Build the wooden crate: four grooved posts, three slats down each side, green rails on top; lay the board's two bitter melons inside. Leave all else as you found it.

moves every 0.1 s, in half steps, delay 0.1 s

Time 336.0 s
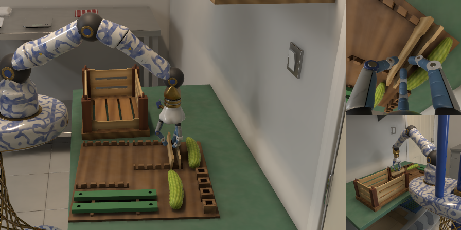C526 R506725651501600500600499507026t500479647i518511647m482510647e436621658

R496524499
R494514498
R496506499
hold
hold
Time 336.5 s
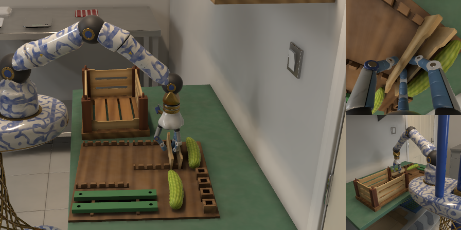C526 R505729651501600500600499507026t500479647i518511647m482510647e437622657

hold
Rt500506500i495497500m505497500
Rt500511500i491494500m509495500
Rt500506498i492495497m508496497
Rt500515492i481489489m519489489
Rt500522486i474485480m526484480
R500500500t500525485i477485482m522484482
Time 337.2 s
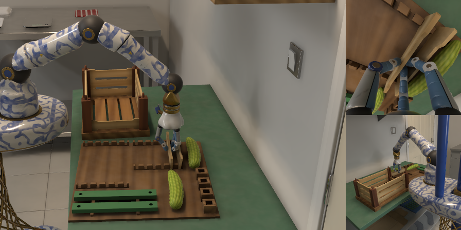C526 R505729651501600500600499507007t500486646i508506644m492506644e437622657

Ri478485482m521485482
R500496500t500523486
R500484500
R500466500
R496454505500496500500
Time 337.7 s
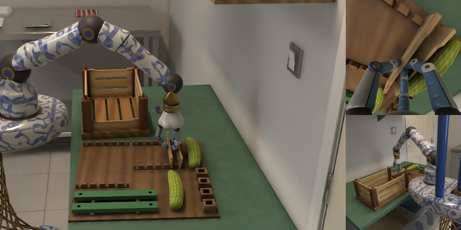C526 R505727651501600500600499507002t500488645i505506643m495506643e436621657

R489452509500490500500
R477454518500480500500
R469460526500472500500
R455460536500460500500
R442456544499450502500
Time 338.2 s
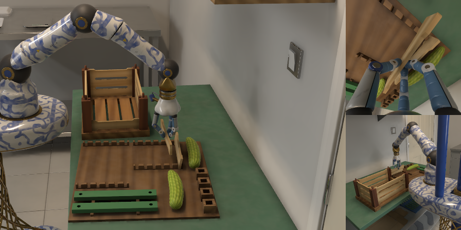C526 R500715655502600500597499524002t500488645i505506643m495506643e428609659

R433450552499442502500
R429446557501438503500
R427446557501436503500
R427446557501436503500
R427446557501436503500
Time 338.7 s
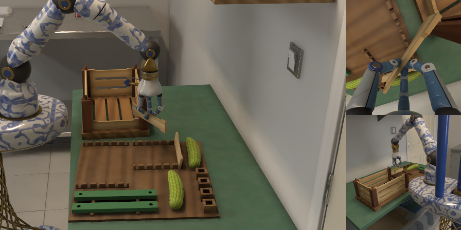C526 R483703668502600500574499567002t500488645i505506643m495506643e415597661

R427446557499436502500
R427446557499438502500
R429446557501438503500
R435450553501442503500
R444458545501450503500
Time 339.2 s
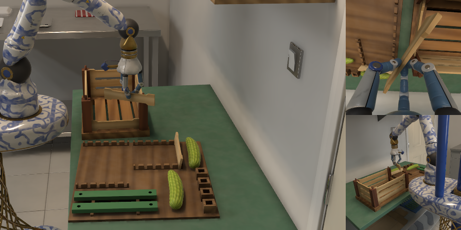C526 R462688685502600500519500598002t500488645i505506643m495506643e392584667

R452466539501458504500
R461476532501466504500
R472492523501474503500
R483512515502484501500
R491520508502492501500
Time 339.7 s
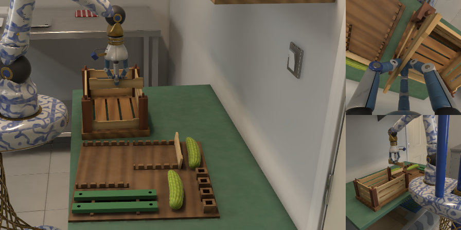C526 R451682693500600500487500599002t500488645i505506643m495506643e384582670

hold
hold
hold
hold
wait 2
R497512501496500501500
